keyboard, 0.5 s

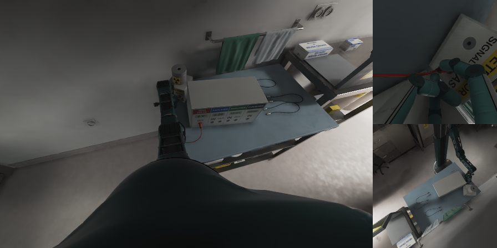R -61 699 592, 28 73 63, 29 -69 66, 26, tips 0 30 106, 16 9 152, -14 8 152. Base. Camera 753, 0 86 51, 100 0 0

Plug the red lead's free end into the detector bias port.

> f1 s4 x13 index -10 -5 0 middle 9 -5 -1
